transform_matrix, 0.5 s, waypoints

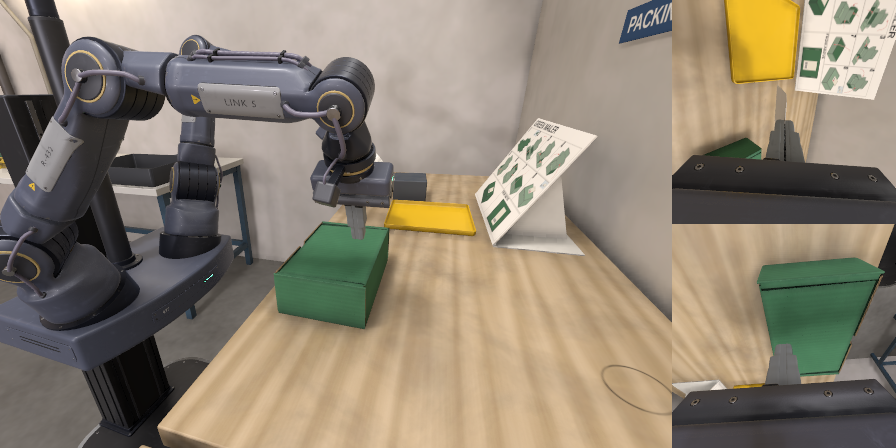R 596 -32 146, -1 37 -93, -100 -3 0, 0. L 529 295 223, 75 2 -66, 66 1 75, 0. Base. Camera 719 -500 359, -30 87 -38, 95 32 -2
right matrix: 0.028 -1.000 -0.009 0.596 -0.928 -0.029 0.371 -0.032 -0.371 -0.002 -0.929 0.146; gripper: 0.000
left matrix: -0.024 0.661 0.750 0.529 1.000 0.013 0.021 0.295 0.004 0.750 -0.661 0.223; gripper: 0.000
base: 0.000 0.000 0.000

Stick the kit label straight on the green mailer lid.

right matrix: 0.028 -1.000 -0.009 0.596 -0.928 -0.029 0.371 -0.033 -0.371 -0.002 -0.929 0.146; gripper: 0.001
left matrix: -0.016 0.667 0.745 0.536 1.000 0.011 0.012 0.090 -0.001 0.745 -0.667 0.202
